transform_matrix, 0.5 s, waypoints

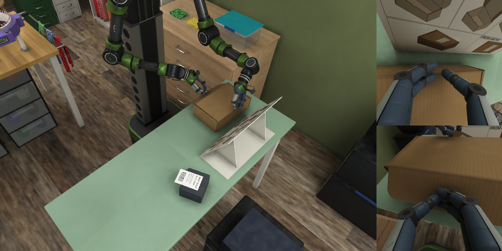R 409 38 73, 78 25 -57, 30 -95 0, 0, tips 0 -5 145, 12 4 146, -12 2 145. L 645 45 109, 23 -35 -91, -4 -94 35, 8, tips 0 13 145, 12 -12 147, -12 -12 147. Base. Camera 1198 -904 1204, -45 46 -77, 69 72 2
right matrix: 0.544 0.301 0.784 0.409 0.171 -0.954 0.248 0.038 0.822 -0.001 -0.570 0.073; gripper: 0.000; thumb: 0.000 -0.005 0.145; index: 0.012 0.004 0.146; middle: -0.012 0.002 0.145
left matrix: 0.973 -0.038 0.228 0.645 0.046 -0.936 -0.348 0.045 0.227 0.349 -0.909 0.109; gripper: 0.008; thumb: 0.000 0.013 0.145; index: 0.012 -0.012 0.147; middle: -0.012 -0.012 0.147
base: 0.000 0.000 0.000

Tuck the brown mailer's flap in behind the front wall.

right matrix: 0.388 0.341 0.856 0.418 0.147 -0.940 0.308 0.036 0.910 0.007 -0.414 0.062; thumb: 0.000 -0.004 0.144; index: 0.012 0.002 0.145; middle: -0.012 0.001 0.146
left matrix: 0.974 -0.037 0.226 0.645 0.044 -0.938 -0.345 0.048 0.224 0.345 -0.911 0.101; gripper: 0.021; thumb: 0.000 0.012 0.144; middle: -0.012 -0.039 0.152
base: -0.001 -0.001 0.000
